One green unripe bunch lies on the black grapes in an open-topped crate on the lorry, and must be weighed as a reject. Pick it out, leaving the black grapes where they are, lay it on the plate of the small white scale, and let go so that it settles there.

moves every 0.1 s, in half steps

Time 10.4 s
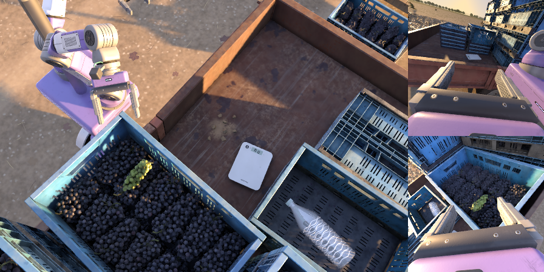C569 R443742356517556419402507484094e383761426 L430856553565511425425496434094e354796560

R494498497
hold
hold
R504516484506510500482
R509534470513520501500
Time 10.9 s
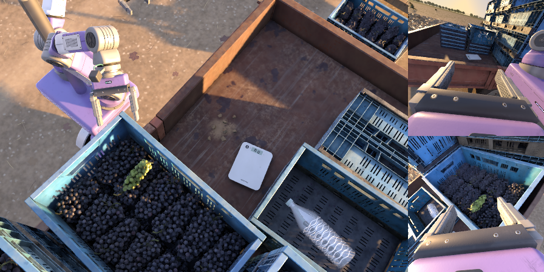C569 R442744354513558420401508489094e384761426 L430856553565511425425496434094e354796560

R515548459516524501500
R516552455517528500500
R513554455518530498500
R512554456518530498500
R512554459518530498500
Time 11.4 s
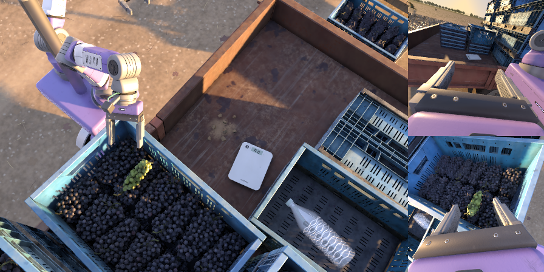C569 R446758342494571430402508517076e398759421 L430856553565511425425496434094e354796560

R512554459518530498500
R512556459517530497500
R512554462517528494500
R508550469515526493500
R504544476513524496500
